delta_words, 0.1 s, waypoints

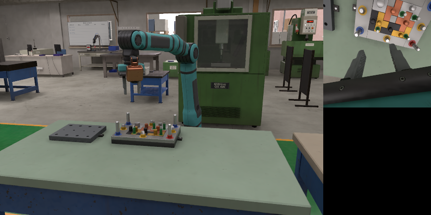R -135 242 1208, 0 100 0, 96 0 27, 50. Camera 1331, 0 26 97, 100 1 0

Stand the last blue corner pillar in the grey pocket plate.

R right 61 up 24 away 6 tipaway 0
